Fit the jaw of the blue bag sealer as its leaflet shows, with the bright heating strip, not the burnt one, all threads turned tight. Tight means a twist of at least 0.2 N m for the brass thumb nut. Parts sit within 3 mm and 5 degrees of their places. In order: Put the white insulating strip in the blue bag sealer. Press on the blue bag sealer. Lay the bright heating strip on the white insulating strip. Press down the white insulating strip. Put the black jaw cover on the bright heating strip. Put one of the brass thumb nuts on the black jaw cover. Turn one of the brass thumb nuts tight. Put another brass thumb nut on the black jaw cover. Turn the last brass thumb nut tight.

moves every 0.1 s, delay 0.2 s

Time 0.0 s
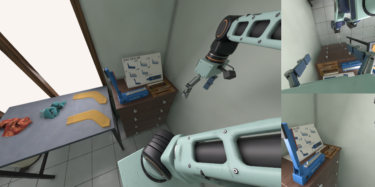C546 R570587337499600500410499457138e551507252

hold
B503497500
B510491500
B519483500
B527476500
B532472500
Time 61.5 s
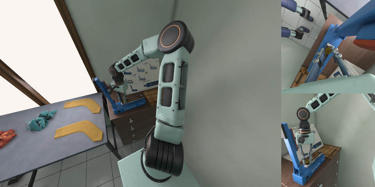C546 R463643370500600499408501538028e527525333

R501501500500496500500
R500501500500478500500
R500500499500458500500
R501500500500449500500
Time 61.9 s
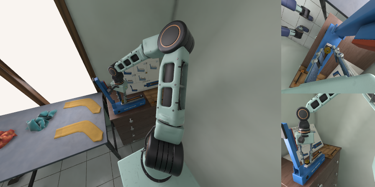C546 R463642370500600500407500536034e527525333

R500500500500447500500
R500500500500447500500
R500500500500448499500
R500501500500447499500
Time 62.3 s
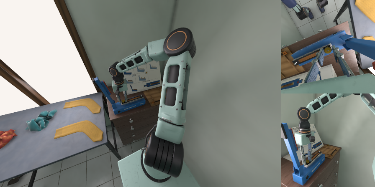C546 R463642370500600500406500466034e534531338

R500501500500448500500
R500500500500448500500
R500500500501448500500
R500500500501447500500
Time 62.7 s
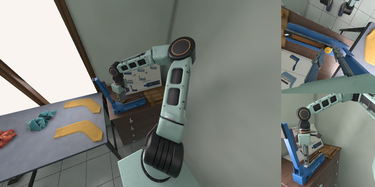C546 R463642370500600500459500409034e540539342

R501500500500448499500
R500500500500448499500
R499501500500447500500
R500500500501448500500e507519507
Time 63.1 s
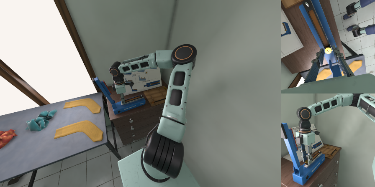C546 R463642370500600500537500407034e544546345

R500500500501448499500
R500500500500447499500
R500500500500447499500
R501501500500448500500e501501500
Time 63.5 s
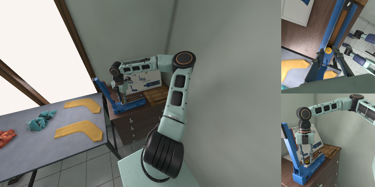C546 R463642370500600500592500462034e547554348

R500500500500451500500
R500500500500470500500
R500500500500490500500
R500500500
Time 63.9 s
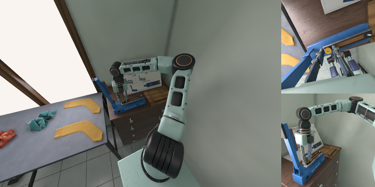C546 R463642370500600500592500538034e547556349

R500500500500500500485
hold
hold
R500500500
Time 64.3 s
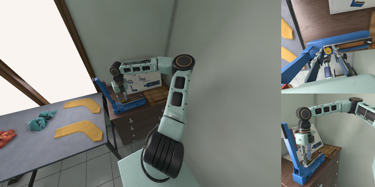C546 R463642370500600500588500547032e548557350

hold
hold
R500500500500504500490
R500500500500522500500
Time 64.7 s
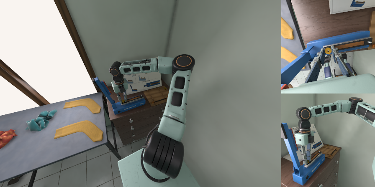C546 R463642370500600500588500547026e547557350

R500500500500542500500
R500500500500551500500
R500500500500552500500
R499500500500553501500e495485494
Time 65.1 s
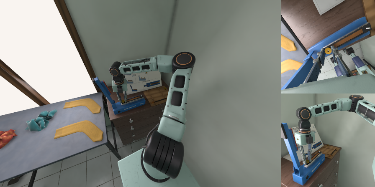C546 R463642370500600500600500505025e547554349

R499500500500553501500
R499500500500553501500
R499500500500552501500
R498500500500552501500
